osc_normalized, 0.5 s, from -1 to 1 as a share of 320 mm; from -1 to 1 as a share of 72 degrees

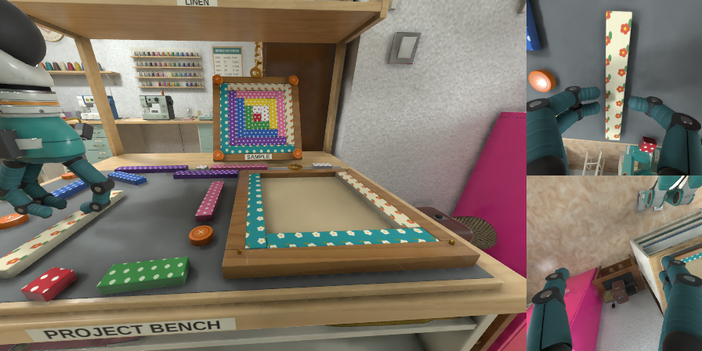R 294 -419 335, 0 0 -100, 0 100 0, 126, tips 0 -75 146, 12 74 147, -12 74 147. L 321 391 36, -1 4 -100, 36 -93 -5, 35, tips 0 26 130, 12 -25 131, -12 -25 131. Base. Head 18 22. Camera 188 28 195, 88 28 -37, 30 -95 0

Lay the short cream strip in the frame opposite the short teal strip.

[0.000, 0.000, 0.000, 0.000, 0.000, 0.000, -1.00, 0.000, 0.000, 0.000, 0.000, 0.000, 0.000, 0.000, 0.000, 0.000, -0.001, -0.003, -0.038, -0.002, 0.004, 0.006, 0.45, 0.000, 0.000, 0.000, 0.000, 0.000, 0.000, 0.000, 0.000, 0.000, 0.000, 0.000, 0.000, 0.000, 0.000]
